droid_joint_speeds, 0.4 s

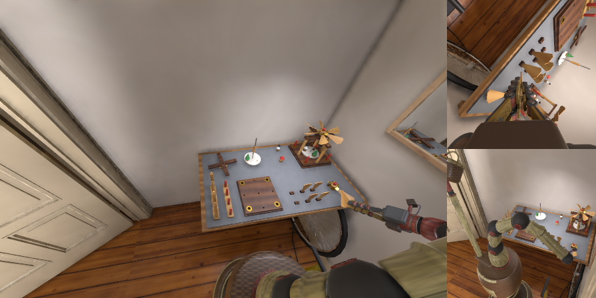R joints 73 12 38 89 53 67 104, 368 -424 131, 65 37 -66, 25 72 65, 2. Torso joints 176. Base. Camera 53 187 829, 69 2 -72, 2 -100 0

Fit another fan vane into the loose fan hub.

[-0.01, 0.24, 0.21, 0.01, 0.67, -0.09, -0.11, 1.00, 0.000, 0.000, 0.000, 0.000]
